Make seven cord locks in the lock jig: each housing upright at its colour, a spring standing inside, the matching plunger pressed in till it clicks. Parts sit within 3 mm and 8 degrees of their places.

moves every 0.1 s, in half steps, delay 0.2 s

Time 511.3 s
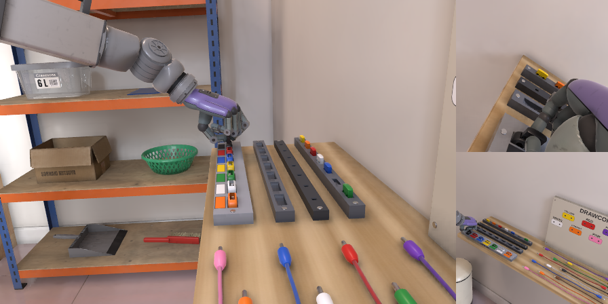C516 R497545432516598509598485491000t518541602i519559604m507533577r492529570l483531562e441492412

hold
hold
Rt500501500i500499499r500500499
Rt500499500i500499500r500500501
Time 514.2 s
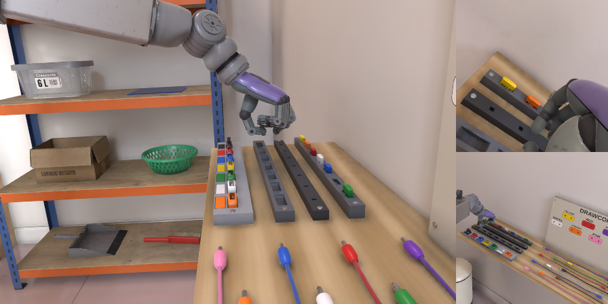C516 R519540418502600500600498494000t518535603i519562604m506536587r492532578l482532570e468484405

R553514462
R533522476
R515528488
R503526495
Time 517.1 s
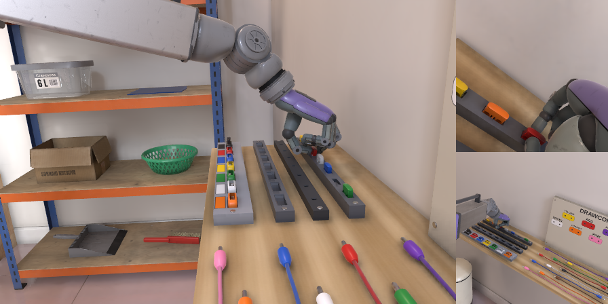C516 R536547408503600500600497494000t517540603i518561604m506535584r492531576l482531568e483491397

Rm500499496r500499496l501500497
Rr500499496
Rm500500497r500500496l501500498
hold
R496492498
R496484498
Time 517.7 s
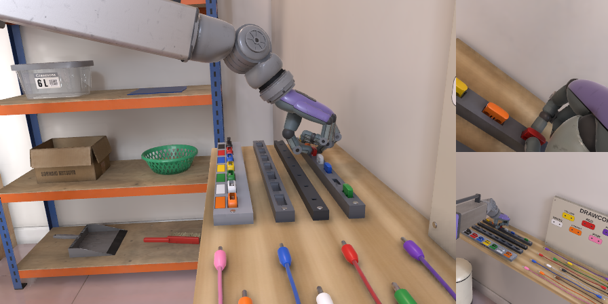C516 R536547408503600500600497494000t517540603i518561604m506533579r492530570l483531563e483491397

R496472500t500501499
R493464501
R471464508
R439470518i500498499
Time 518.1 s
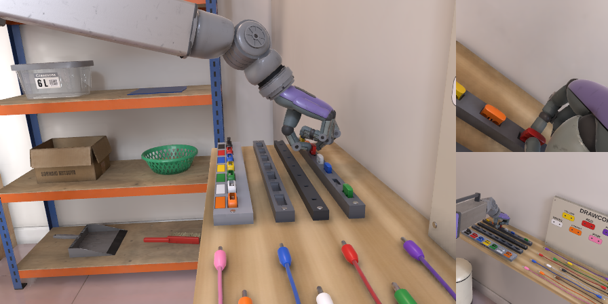C516 R535545408503600500600497494000t517540603i519560604m506534577r492530569l483531562e483489397

R410482525
R396492531
R390496533
R388498534
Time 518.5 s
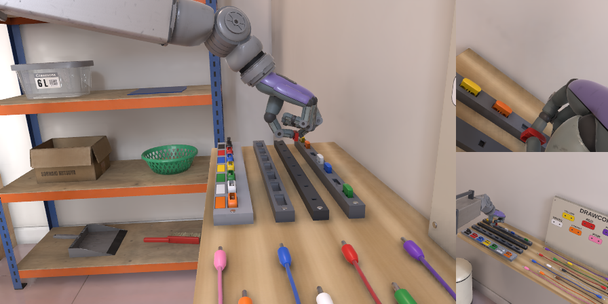C516 R525540411503600500600497494000t517540602i519560604m506534577r492530569l483531562e473484399

R398500531
R416506524
R440508516t501502500
R471504508
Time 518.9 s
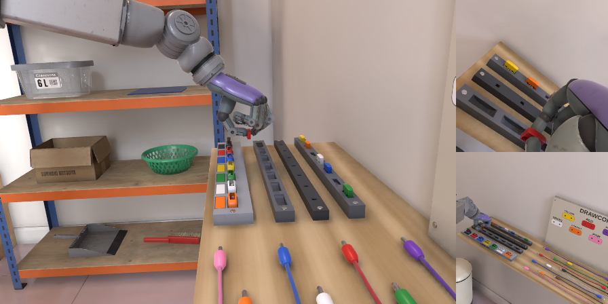C516 R504539417503600500600497494000t517540602i519559604m506534577r492530569l483531562e453484404

hold
hold
R499498497
hold
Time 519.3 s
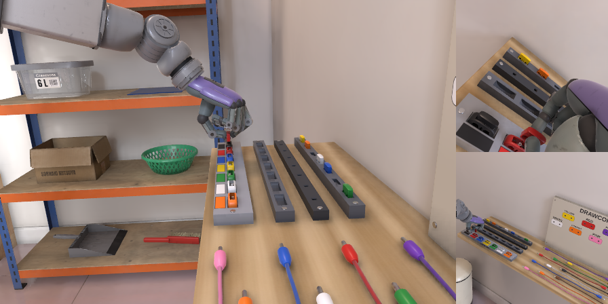C516 R496541419503600500600497494000t518540603i519559604m506534577r492530569l483531562e446484405

R499506497500500496500
R499512497500500491500
R498514499
R498510499
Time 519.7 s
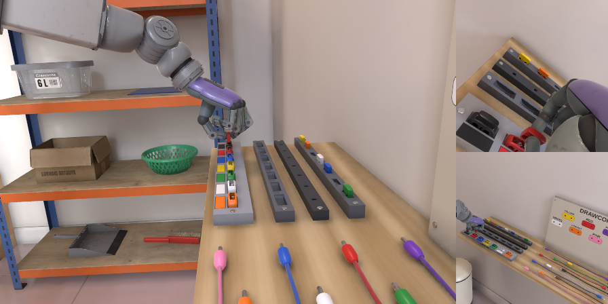C516 R497541419504600500600496494000t518540603i519559604m506534577r492530569l483531562e446485405

R498506499
R498504499
hold
Rt500501499
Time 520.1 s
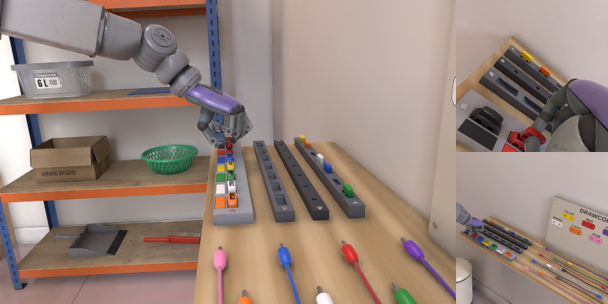C516 R497544419507600500600493494000t518540603i519559604m506534577r492530569l483531562e444488405

hold
hold
R499500497
R499502497
